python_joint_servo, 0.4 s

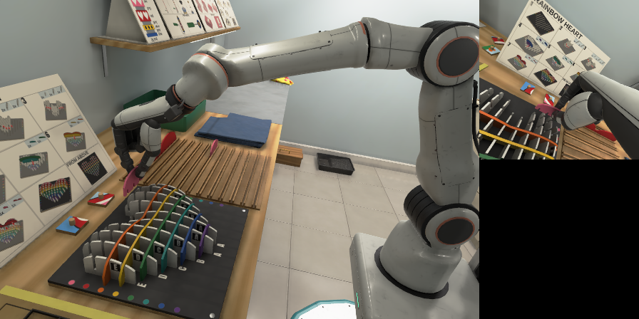R joints -10 16 91 -23 37 11, 749 115 938, 9 0 -100, 100 -2 9, 0, tips 22 58 176, 23 77 178, 9 64 89, -14 61 80, -31 59 72. Torso joints 354. Base. Camera 408 641 1302, 17 -87 -46, -96 -25 12
arm.servo_j([-0.176, 0.285, 1.590, -0.407, 0.643, 0.192])
arm.gripper.move(0.000)
arm.move_thumb(0.022, 0.058, 0.176)
arm.move_index(0.023, 0.077, 0.178)
arm.move_middle(0.009, 0.064, 0.089)
arm.move_ring(-0.014, 0.061, 0.080)
arm.move_little(-0.031, 0.059, 0.072)
torso.move(0.354)
base.move(0.000, 0.000, 0.000)

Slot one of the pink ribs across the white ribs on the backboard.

arm.servo_j([-0.172, 0.283, 1.589, -0.401, 0.644, 0.183])
arm.move_thumb(0.023, 0.070, 0.172)
arm.move_index(0.025, 0.065, 0.173)
arm.move_ring(-0.015, 0.061, 0.080)
arm.move_little(-0.030, 0.059, 0.073)
